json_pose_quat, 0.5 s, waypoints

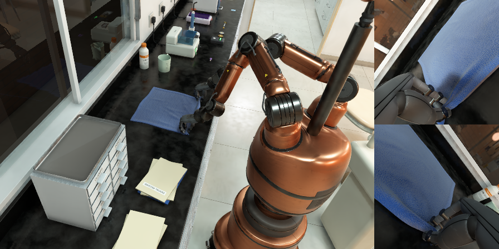R 582 131 14, 5 5 -100, 76 64 7, 4, tips 13 27 105, 18 44 106, 3 44 105, -11 40 102. L 400 327 14, 6 6 -100, -75 -66 -9, 4, tips 12 -26 105, 18 -42 106, 3 -43 106, -11 -42 103. Camera -475 951 964, 62 -44 -65, -53 -85 8
{"right": {"position": [0.582, 0.131, 0.014], "rotation": [0.013, 0.422, 0.906, 0.033], "gripper": 0.004, "thumb": [0.013, 0.027, 0.105], "index": [0.018, 0.044, 0.106], "middle": [0.003, 0.044, 0.105], "ring": [-0.011, 0.040, 0.102]}, "left": {"position": [0.400, 0.327, 0.014], "rotation": [0.039, -0.910, 0.411, -0.018], "gripper": 0.004, "thumb": [0.012, -0.026, 0.105], "index": [0.018, -0.042, 0.106], "middle": [0.003, -0.043, 0.106], "ring": [-0.011, -0.042, 0.103]}}

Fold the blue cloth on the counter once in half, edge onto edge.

{"right": {"position": [0.579, 0.128, 0.014], "rotation": [0.011, 0.423, 0.906, 0.030], "gripper": 0.000, "thumb": [0.016, 0.059, 0.091], "index": [0.016, 0.025, 0.097], "middle": [0.004, 0.035, 0.101], "ring": [-0.010, 0.038, 0.102]}, "left": {"position": [0.396, 0.324, 0.014], "rotation": [0.037, -0.910, 0.412, -0.015], "gripper": 0.000, "thumb": [0.018, -0.065, 0.084], "index": [0.015, -0.020, 0.093], "middle": [0.004, -0.030, 0.099], "ring": [-0.010, -0.038, 0.103]}}
